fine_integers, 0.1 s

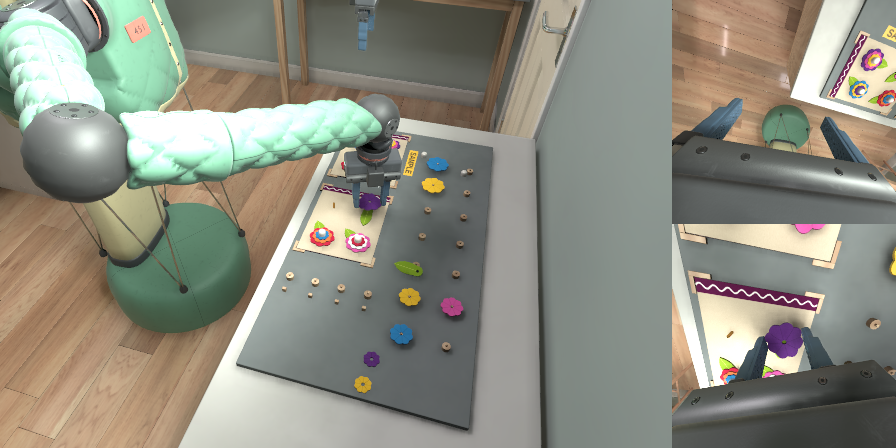R 759 -270 47, 0 0 -100, 95 32 0, 48. L 668 177 208, 0 0 -100, 0 -100 0, 110. Camera 839 -1006 739, -14 68 -72, 98 21 0
75899,-27036,4670,-18347,-25500,-49,4844,66806,17722,20820,31415,14,-2,11000

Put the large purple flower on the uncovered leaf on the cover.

75766,-26912,3910,-18335,-25485,-59,4843,66813,17699,20814,31408,8,-7,11000
